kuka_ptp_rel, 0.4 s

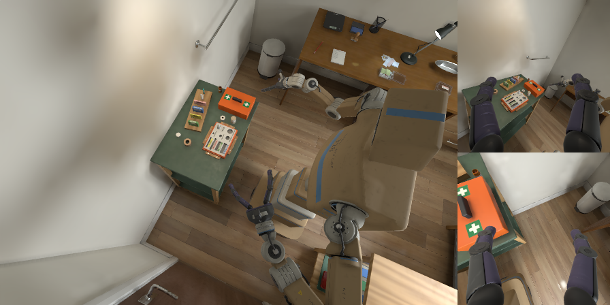R joints 9 22 13 94 -23 -66 130, 487 -491 960, 58 -27 -77, -42 -91 0, 126, tips 0 -74 146, 0 74 147. L joints 53 109 -62 142 9 13 -159, 359 258 1345, 65 -75 -7, -68 -63 37, 126, tips 0 75 146, 0 -74 147. Torso joints 647. Base. Camera 376 454 2075, 13 -33 -94, -90 -44 4

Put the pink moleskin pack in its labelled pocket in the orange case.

R: PTP_REL {A1 -0.07, A2 0.04, A3 -0.24, A4 0.06, A5 0.24, A6 -0.02, A7 0.01}
L: PTP_REL {A1 -0.03, A2 -0.02, A3 -0.09, A4 -0.21, A5 0.08, A6 0.20, A7 -0.02}
SET_base({forward 39.0, left -59.8, turn_left 12.44})
